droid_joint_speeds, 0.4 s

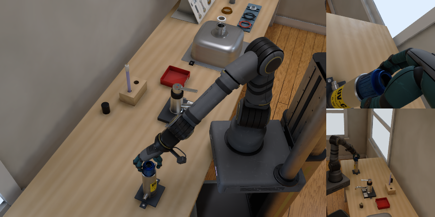R joints -77 -1 -52 132 -40 18 54, 422 145 193, -1 0 -100, 99 10 -1, 46, tips 13 10 105, 18 68 106, 3 69 106. Torso joints 537. Base. Camera 397 707 1138, -2 -66 -75, -100 3 1

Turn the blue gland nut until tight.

[-1.47, -0.94, -1.64, -0.20, 0.70, 0.22, -2.50, 0.43, 0.000, 0.000, 0.000, 0.000, 0.000, 0.000, 0.000, 0.000, 0.000, 0.003, 0.000, 0.000, 0.000]
